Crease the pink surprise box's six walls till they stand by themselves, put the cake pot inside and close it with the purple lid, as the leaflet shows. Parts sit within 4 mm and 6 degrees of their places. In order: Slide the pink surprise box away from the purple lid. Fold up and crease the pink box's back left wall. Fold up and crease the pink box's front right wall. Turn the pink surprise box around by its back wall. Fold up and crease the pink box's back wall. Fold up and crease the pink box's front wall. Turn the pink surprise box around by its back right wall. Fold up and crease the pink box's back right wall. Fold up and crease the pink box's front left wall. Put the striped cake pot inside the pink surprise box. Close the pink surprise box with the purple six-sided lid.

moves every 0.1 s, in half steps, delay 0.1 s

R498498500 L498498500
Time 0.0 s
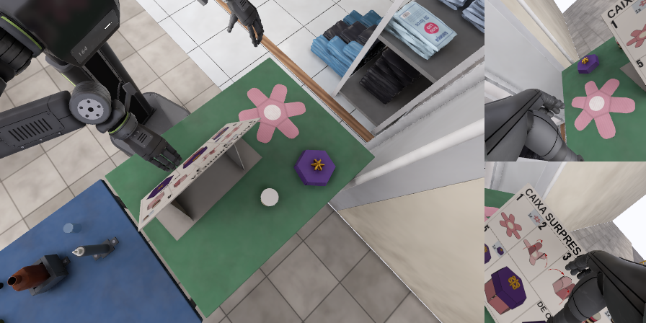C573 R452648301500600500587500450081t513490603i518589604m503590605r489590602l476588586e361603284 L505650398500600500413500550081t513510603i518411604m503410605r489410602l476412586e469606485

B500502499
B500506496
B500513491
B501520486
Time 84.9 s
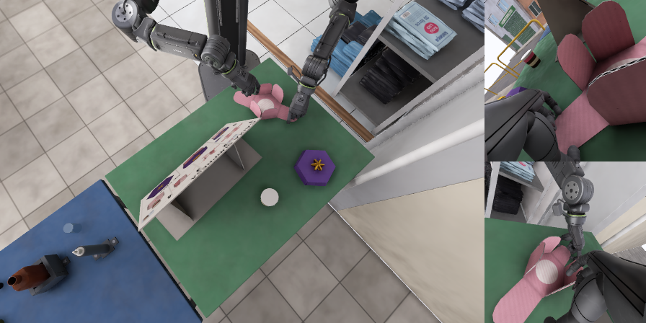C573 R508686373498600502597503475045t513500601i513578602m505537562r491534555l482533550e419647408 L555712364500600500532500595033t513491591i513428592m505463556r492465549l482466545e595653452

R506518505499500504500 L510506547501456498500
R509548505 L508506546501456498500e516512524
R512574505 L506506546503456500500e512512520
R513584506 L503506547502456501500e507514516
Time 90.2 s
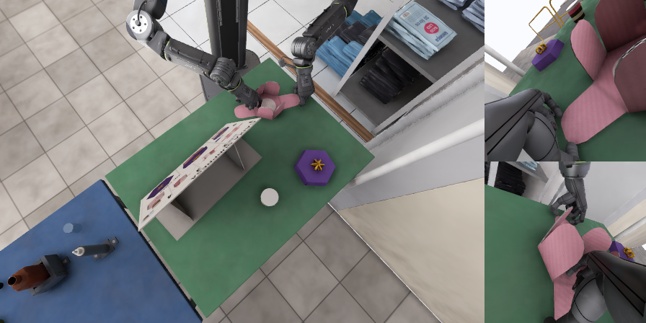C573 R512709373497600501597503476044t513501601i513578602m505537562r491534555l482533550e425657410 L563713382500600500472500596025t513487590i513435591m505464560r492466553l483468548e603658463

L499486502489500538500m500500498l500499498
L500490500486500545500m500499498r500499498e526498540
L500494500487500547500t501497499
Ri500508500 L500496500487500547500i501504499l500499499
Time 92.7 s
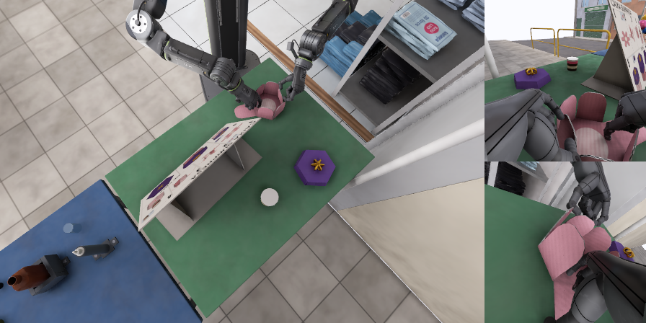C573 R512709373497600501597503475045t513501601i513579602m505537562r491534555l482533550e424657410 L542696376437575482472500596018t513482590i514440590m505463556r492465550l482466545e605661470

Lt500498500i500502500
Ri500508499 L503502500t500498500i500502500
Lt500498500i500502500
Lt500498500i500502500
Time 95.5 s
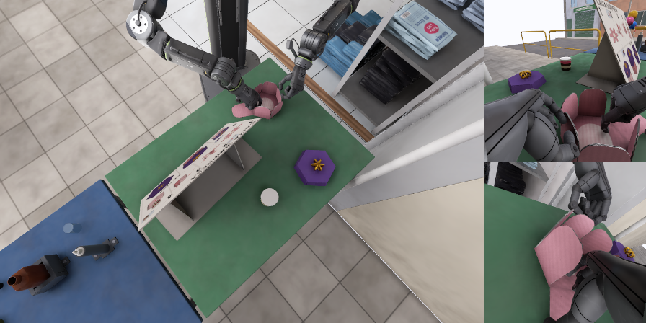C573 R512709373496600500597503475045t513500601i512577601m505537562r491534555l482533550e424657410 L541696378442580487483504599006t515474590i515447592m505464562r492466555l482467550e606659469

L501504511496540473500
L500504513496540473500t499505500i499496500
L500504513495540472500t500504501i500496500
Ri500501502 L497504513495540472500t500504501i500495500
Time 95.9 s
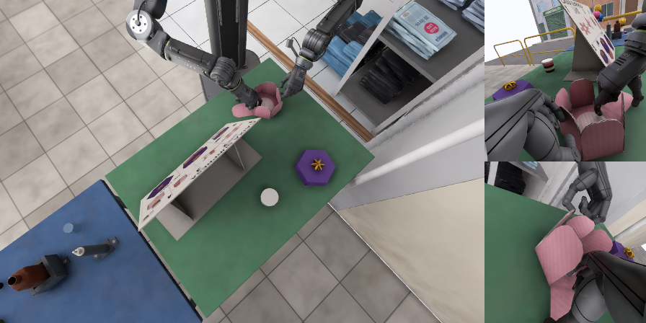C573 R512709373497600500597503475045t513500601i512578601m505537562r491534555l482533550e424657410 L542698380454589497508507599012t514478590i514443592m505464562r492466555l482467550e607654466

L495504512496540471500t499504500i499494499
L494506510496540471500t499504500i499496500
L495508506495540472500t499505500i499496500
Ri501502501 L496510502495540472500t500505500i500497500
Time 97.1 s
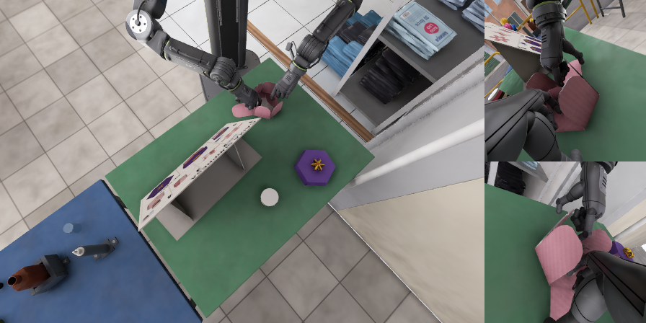C573 R512709373497600500597503476045t513500601i513578602m505537562r491534555l482533550e424657410 L543705383503600504570495571039t513495595i513422597m505464562r492466555l482467550e602646456

R487494510502516507500 L509532505t500504505i501495505
R478484508503530505500t500504496i500495495 L506528505i501498503
R473484498500538503500t500505494 Li500500503
R469488487500544500500t500505494i500494494 L502518504t500501501i500502502
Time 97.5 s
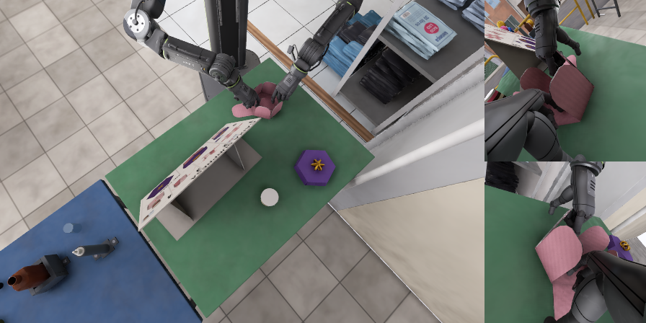C573 R509708374495600501594505465042t513502600i513576600m505537562r491534555l482533550e422657411 L545708383503600502572497570047t513499600i513416602m505464562r492466555l482467550e602648456

R470498480498544499500t500504494i500496494 Li500503501
R472502477498546499500t500504499i500498500 Li500505501
R475504479498546499500t500512499i501488498m500500498r500500498l500500499 Li500505500
R477504481497546500500t500502498i500499498m499500500r501500500l500500501 Li500506500
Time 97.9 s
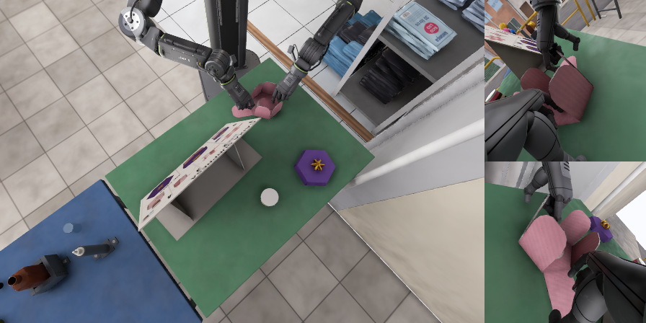C573 R504707371497600502581504442034t513508594i513571595m505537562r491534555l482533550e418657412 L544708383502600501572498570047t513500601i513417603m505464562r492466555l482467550e602648457

R477508484498546499500t500507499i501493497m500500499r500500499l501500500 Lt499500500i500506500
R479508482497546497500t501513497i502488494m500500498r500500498l501500498 Li500507501
R477510484497544497500t500496499i500504499m500500501r500500501l501500500 Li500508501
R480510483496544499500l500500501e503512505
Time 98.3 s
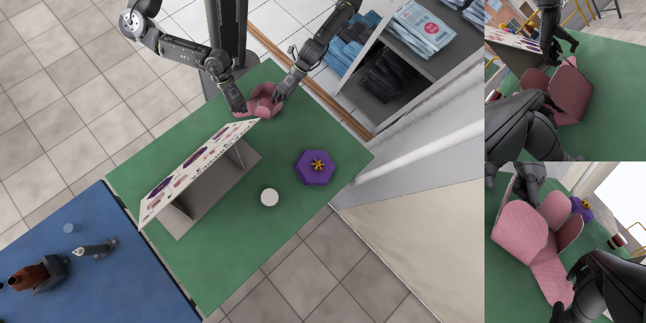C573 R500709368498600501562502421016t513519592i514559590m505537560r492534554l482533549e417660414 L544709383502600501572498570047t512500601i512418601m505464562r492466555l482467550e602648457

R482510487497544500500i498511502r500500502e507512504 Li500509501
R486510488498546499500e512514502 Lt501500500i501509502
R488508490498546499500 Li501510502
R491506492498538499500
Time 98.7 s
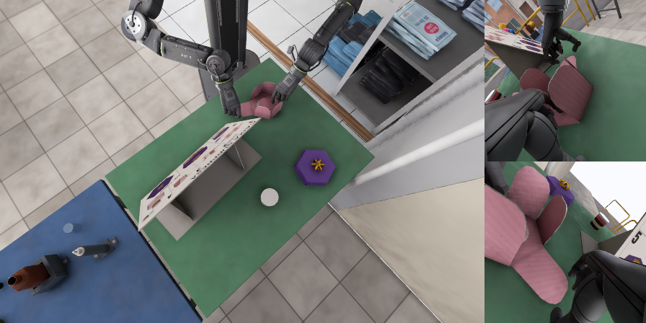C573 R497710366499600500539501408032t513509592i513570592m505537562r492534556l482533550e418662415 L544709383502600501572498570046t512500601i512418601m505464562r492466555l482467550e602649457

R495504496497524500500 Li501511502
Li501512502
hold
Li501513501
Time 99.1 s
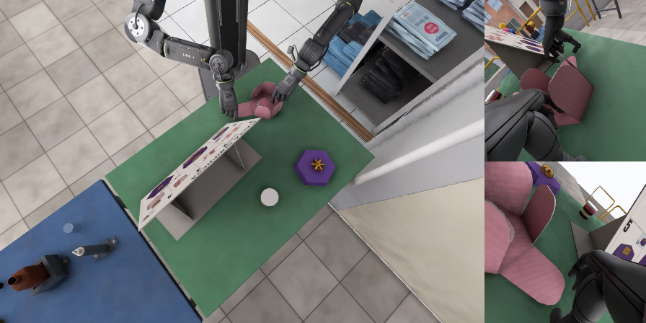C573 R496711365500600499525499403032t513508592i513570592m505537562r492534556l482533550e419664416 L544709383502600501572498570046t513500601i513418602m505464562r492466555l482467550e602649457

hold
Li501514501
L505516507
R502500501 Li501514501
hold
Li501513502
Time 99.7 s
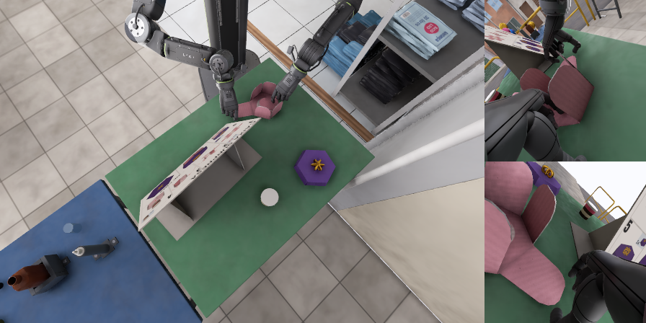C573 R496711365499600499525499403032t513508592i513570592m505537562r492534556l482533550e420664416 L544709383502600501572498570045t513500601i512421601m505464562r492466555l482467550e602649457

R503500500
hold
Li501510501
R502500501 Li501509501
R502506501503500500500
R504512501 Li501508501
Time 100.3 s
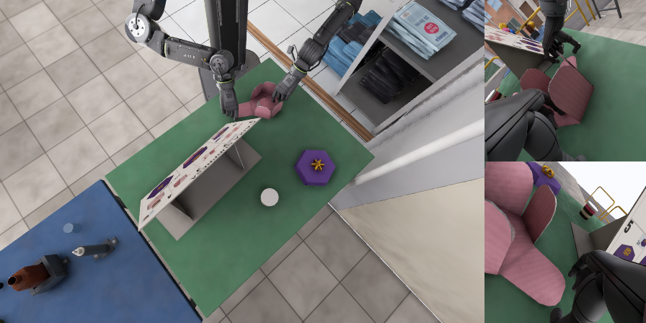C573 R496711365500600499525499403032t513508592i513570592m505537562r492534556l482533550e420664416 L544708383502600501572498570044t513500601i512424602m505464562r492466555l482467550e602649457

R506514499
R506512499 Li501507501
R504510501
Li501507501
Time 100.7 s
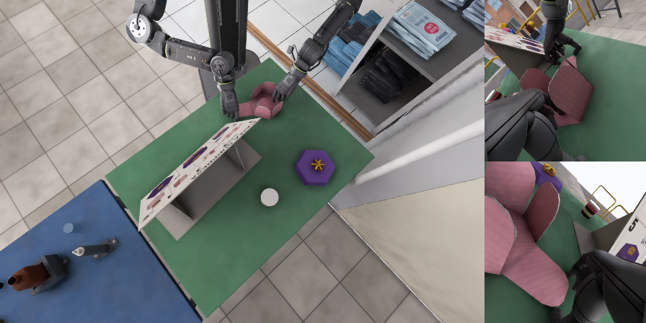C573 R497713365500600500526500403032t513508591i513570592m505537562r492534556l482533550e421665416 L544708383502600501572498570044t513500601i512423602m505464562r492466555l482467550e602649457

Rt501505499i501495500 Li501507501
Rt502511499i501490500 Li501506501
Rt502511499i501488500
Rt501505500i501488500
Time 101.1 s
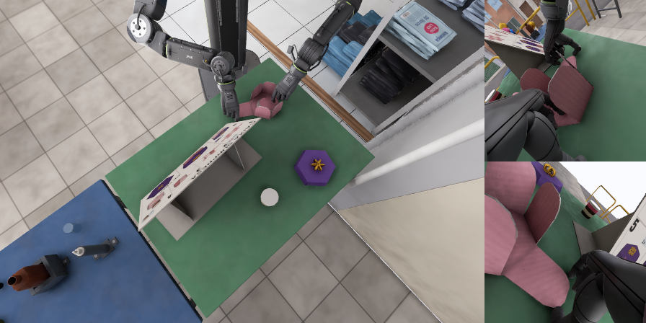C573 R497713365500600500525500403028t512511591i513567591m505537562r492534556l482533550e421665416 L544708383502600501572498570044t513500601i512423602m505464562r492466555l482467550e602649457

Rt501501500i500499500 Li502505501
Rt501503499i500498499m500500498r500500498l500500498
R500504503m500500497
R502492501r500500497 Li501504501
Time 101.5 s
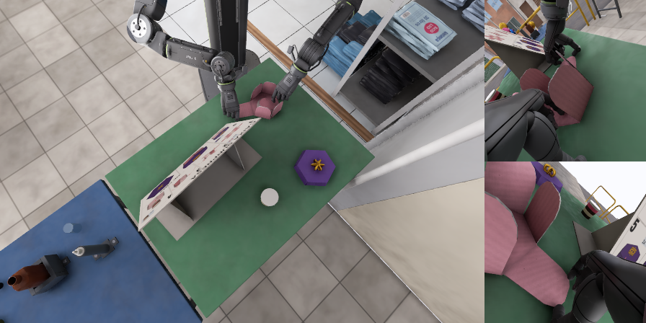C573 R497713365500600500526500403025t512513591i513564591m505537561r492534555l482533549e421665416 L544709383502600501571498570044t513500601i513423602m505464562r492466555l482467550e602649457

R502486501504500493500m500500497l500500498
R502482501506500477500
R500484500510500464500m500500497r500500498l501500498 Li501503501
R500490500512500455500t501502500
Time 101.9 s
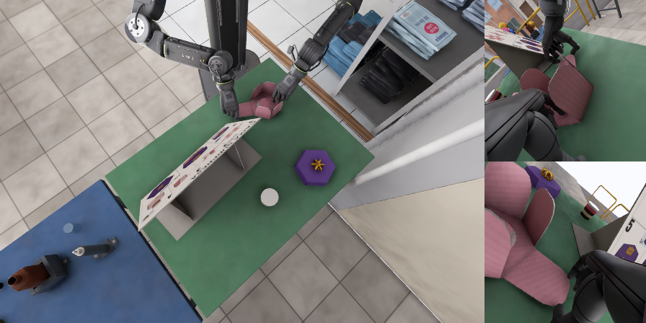C573 R498711365507600502526500403025t512513591i513565591m505537558r492534552l482533547e419665416 L544709383502600501571498570044t513500601i513423602m505464562r492466555l482467550e602649457

R500494500513500453500r500501498l500501499
R500496500513502453500 Li501502501
R502496501511502452500m500500501e465500523
R502494501511502452500
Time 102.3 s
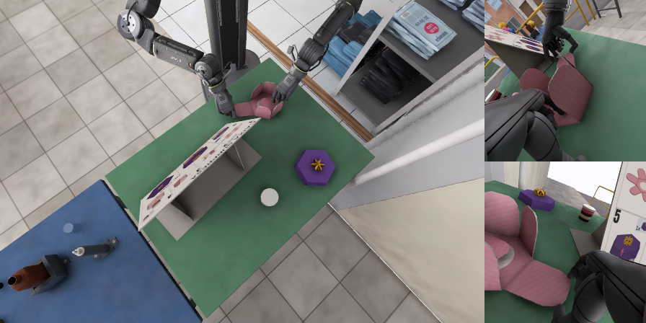C573 R498710365534594510525501403025t512513591i513565591m505537556r492535550l482534546e412666420 L544709383502600501571498570044t513500601i513423602m505464562r492466555l482467550e602649457

R503492503511500452500 Li501501502
R506488502512500455500
R510482503510500464500
R517470504
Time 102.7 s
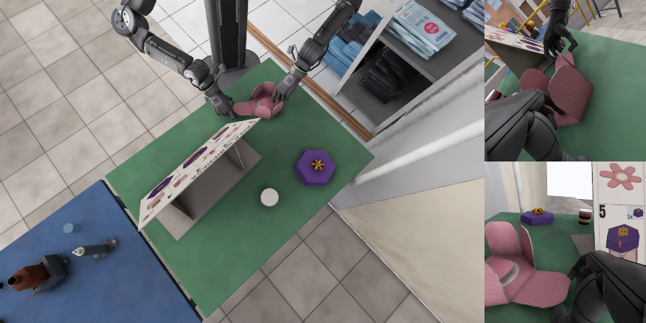C573 R499707365559580516525500403025t512513591i513565591m505537557r492535550l482534546e407665424 L544708383502600501571498570044t513500601i512423602m505464562r492466555l482467550e602648457

R526464506 Li502500501
R535460508
R541462511500500500500t502503499 Li502499501
R548468511i500497499m500500499 Li501499501
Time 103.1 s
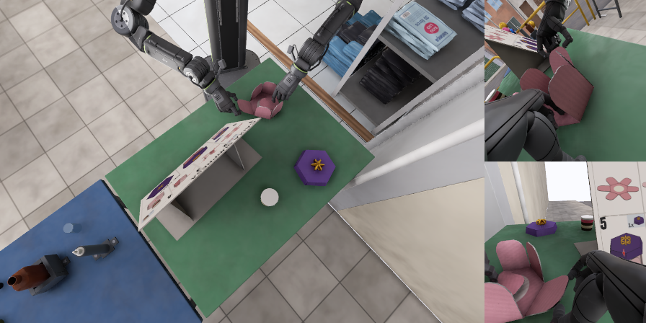C573 R503701366564575517525500403025t512513591i513564591m505537557r492535550l482534546e407665424 L544708383502600501571498570044t513500601i513423602m505464562r492466555l482467550e602648457

R549474513i500497500
R551480511t500504500i500497500l500500499
R549488510i500498500
R548494511t500503500i500498500m500500499 Li501499500
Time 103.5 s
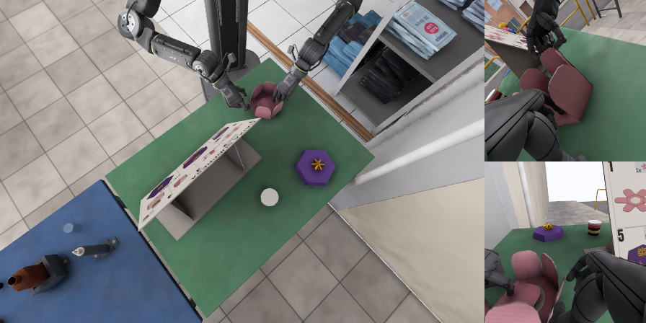C573 R511697368564575517525500403021t513516590i514561591m505537556r492535550l482534546e412667422 L545708383502600501571498570044t513500601i513422602m505464562r492466555l482467550e602648457

R539498512t500503500i500498500
R523500506i500498500
Rt501503500i500498500r500500499
Ri500498500
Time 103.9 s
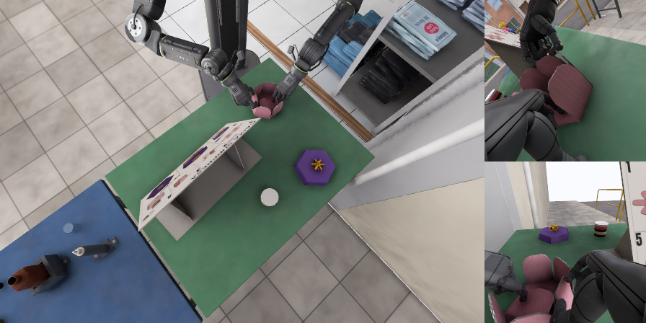C573 R518696370563575517525500403015t513519590i514558591m505537556r492535550l482534545e417669420 L545709383502600501571498570045t513500601i513421601m505464562r492466555l482467550e602648457

Rt501502500i500498500 L500500500500500500500
Rt500502500i500497500
Rt500502500 Li501499501
Rt500502499i500498499 Li500499501
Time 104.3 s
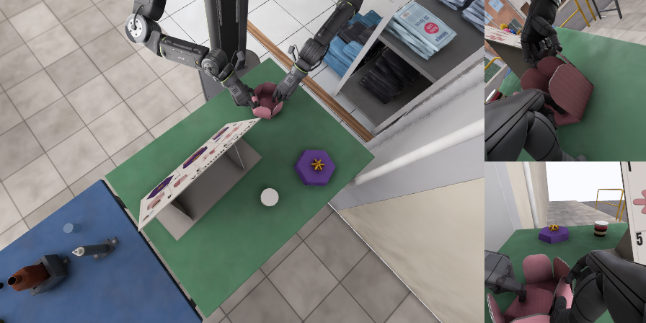C573 R518696370563575517525500403011t514522590i515555591m505537556r492535549l482534545e417669420 L545709383501600501572499570044t513500601i514422602m505464562r492466555l482467550e603649458

Rt500503499i500498499
Ri500498500 Li499498500
Rt501503500i501497500
R499500502t502510496i502491496m500500501r500500501l501500501 L499508502503498497500
R499500504t502512495i502489495l501500500 L499516504507498495500
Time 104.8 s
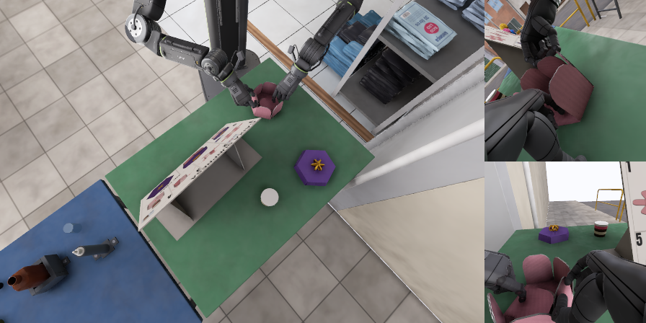C573 R518696370563575517525500403007t514525589i515552590m505537556r492535549l482534545e417669420 L545708383502600501572498570044t513500601i513422603m505464562r492466555l482467550e603648457

Rt501511495i501490495m501500500r499501500 L499518504508498494500
Rt499494504i498507505m500500506r500499506l500499505
Ri498508505 Li500498500
hold
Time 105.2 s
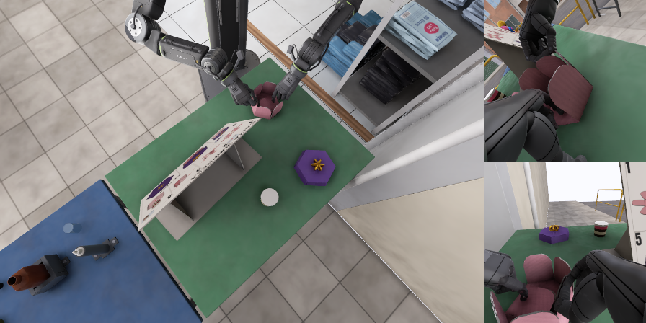C573 R518696371564575517525500403000t515534587i516545588m506536557r492535551l482534546e417669421 L544708383503600502571496570045t513500601i512421602m505464562r492466555l482467550e602648457

hold
hold
Li501498502
R498500499
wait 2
R498500499
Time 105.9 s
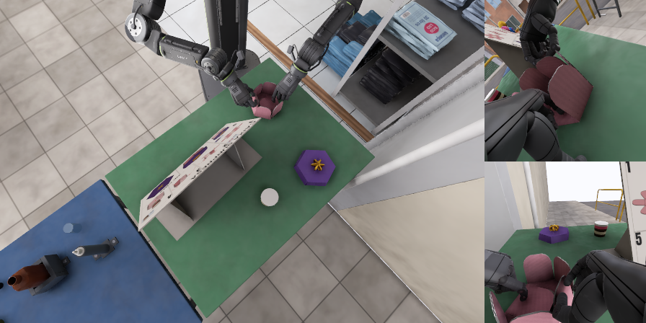C573 R518696370563575517525500403005t514527590i515552591m505537562r492534556l482533550e417669421 L544708383503600502571497570045t513500601i512422602m505464562r492466555l482467550e602648457

hold
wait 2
R494502501494488508500t500499500i500501500
R487504503487474515500
R486506504482464521500i500501500
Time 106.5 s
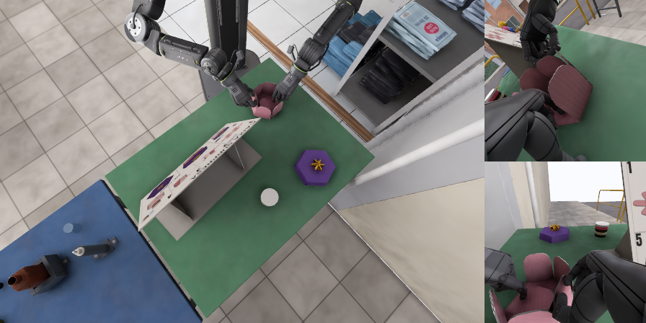C573 R517696370563576517527500404005t514527590i515552592m505537562r492534556l482533550e417669420 L544708383502600502571497570044t513500601i512422602m505464562r492466555l482467550e602648457

R489506504482460521500t500498500i499502500
R494504508481460520500t500497500i499504500
R492504509481460520500i499503500 Li501497501
R493504512482460521500t500495500i500505500
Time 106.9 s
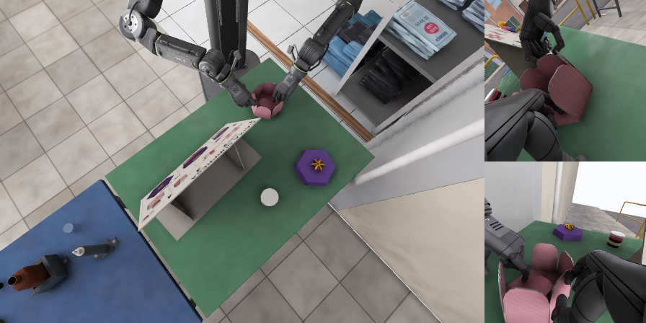C573 R515697372546586521551494414010t514524590i514555592m505537562r492534556l482533550e415663417 L544708383502600502571497570044t513500601i512422602m505464562r492466555l482467550e602648457

R494504513482460521500t500497500i500502500
R495504512482460521500t499494501i499505500
R498506512482460521500t500497500i500503500
R501508508482460521500t499493500i499508500
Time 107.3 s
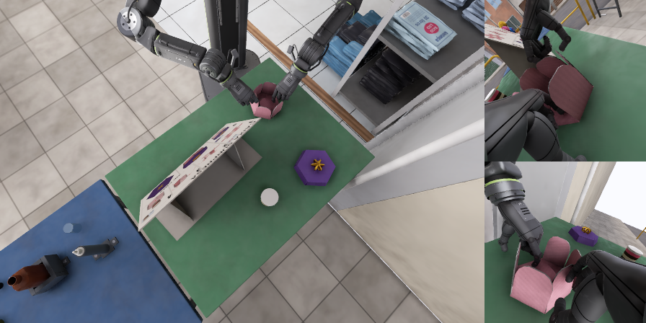C573 R513698374532593520568492427015t514520591i514559592m505537562r492534556l482533550e416659414 L545708383502600502571497570044t513500601i512422602m505464562r492466555l482467550e602648457

R503510505481462523500t500498500i500502500
R503510503481462523500t499494500i499506500
R504512501482460521500t500497500i500502500
R503514500482460521500t499493501i499508501 Li501497500
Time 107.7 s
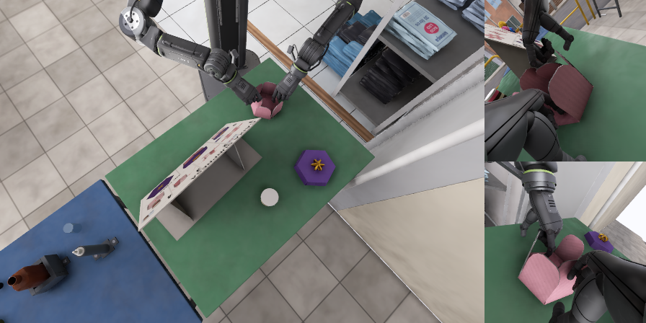C573 R513700375513598514585496448025t513514591i513566592m505537562r492534556l482533550e419656412 L545708383502600502571497570045t513500601i512421602m505464562r492466555l482467550e602648457

R501516498482462521500t500497500i500504500
R497510497483464520500t499494504i499510505
R494504501486470517500t500491509i500514510 L500516503
R494506501491480511500t500491509 L506504505505498497500
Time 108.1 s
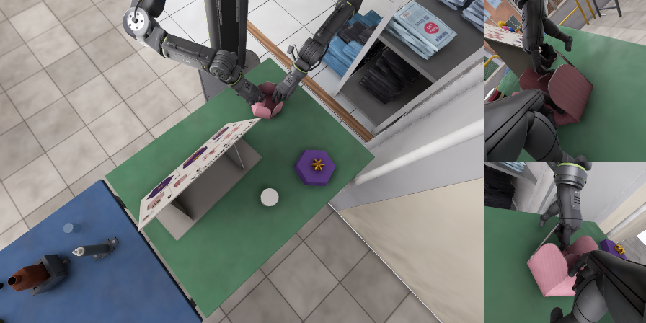C573 R513702374500600506594502467033t513509592i513572593m505537562r492534556l482533550e423655409 L545709383502600502571497570045t513500601i513421601m505464562r492466555l482467550e602648457

R499514502i501507506 L513494506504496495500i501498501
R497516500i501501502 L519492508504496495500
R494512501i501498502 L525496508i500501501
R493506502i500496500 L525504511i500502501
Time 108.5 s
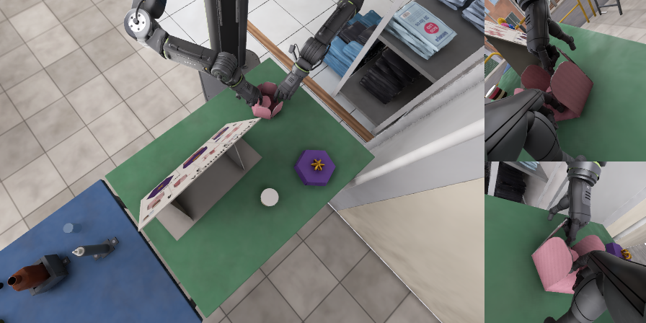C573 R512704374495600502597505475048t513500601i513585603m505537562r492534556l482533550e424654409 L547708384504600504570495571046t513500601i514419602m505464562r492466555l482467550e603648458

R493502502i500496500 L522510511i499502500
R492494501i500496499 L515512507i499502499
R490486499t499500500i500497499 L507508504i499502499
R488484498 Li500503500
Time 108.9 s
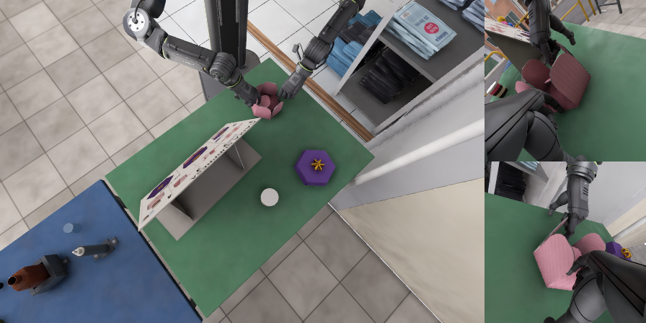C573 R511705374495600502597505475046t513500601i513580603m505537562r492534556l482533550e423654409 L550709385504600504570494571046t513500601i513419602m505464562r492466555l482467550e605648460

R487488497e493486496 Li500503500
hold
R494496501t501500500
Li500501501
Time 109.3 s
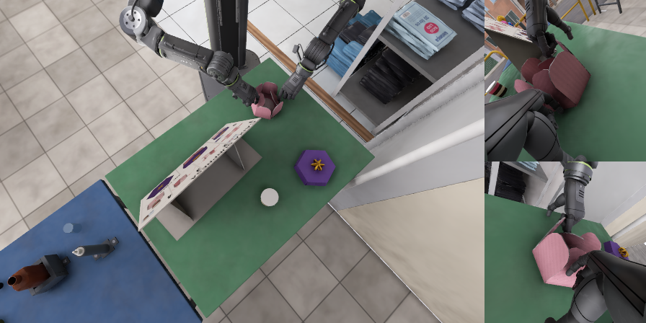C573 R509703373495600502597505475045t512500601i513578603m505537562r492534556l482533550e421652409 L551710385504600504570494571045t513500601i513421601m505464562r492466555l482467550e605648460

hold
hold
hold
hold
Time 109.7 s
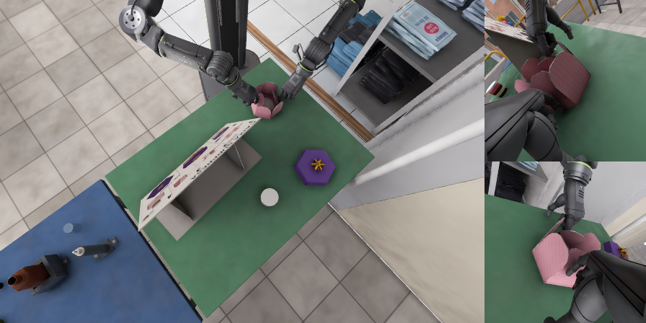C573 R509702373495600502597505475044t513500601i513578603m505537562r492534556l482533550e421652409 L551709385504600504570494571045t513500601i513421602m505464562r492466555l482467550e605648460

Li500501500
Ri500501499
R500498503i499501499
hold
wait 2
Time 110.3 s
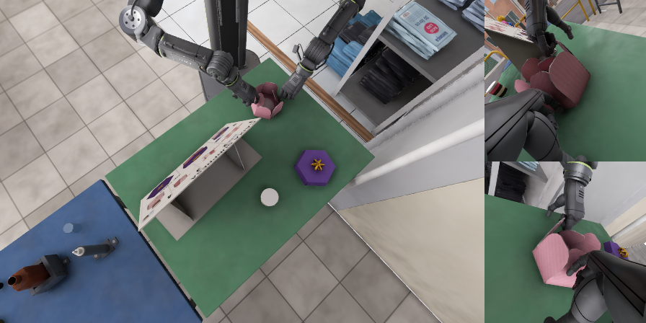C573 R509702373495600502597505475045t513500601i512578602m505537562r492534556l482533550e421652409 L551709385504600504570494571045t513500601i513421602m505464562r492466555l482467550e605648460

hold
R506506505
R512514507
R510524506i501500500
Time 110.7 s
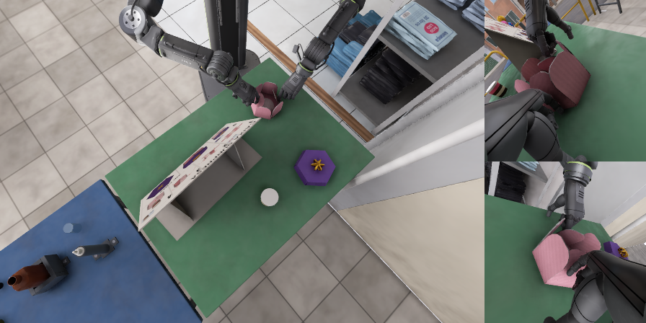C573 R509702373495600502597505475045t513500601i512578602m505537562r492534556l482533550e421652409 L551709385504600504570494571045t513500601i512421602m505464562r492466555l482467550e605648460

R506530502 L500496503
R499534502 L502466501499500504500
R496536502 L502430501498500512500
R496526502i500501501 L491398498495500519500
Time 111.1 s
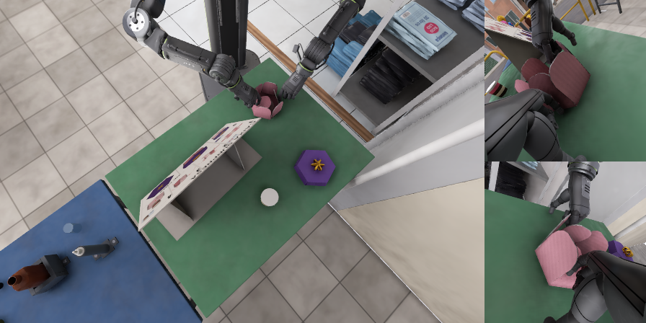C573 R510706374495600502597505475045t513500601i513578602m505537562r492534556l482533550e423654409 L551709385504600504570494571045t513500601i512422602m505464562r492466555l482467550e605647460

L480394496494500523500e513470503
L459420489496500517500i500499500
L450454485
L458482488
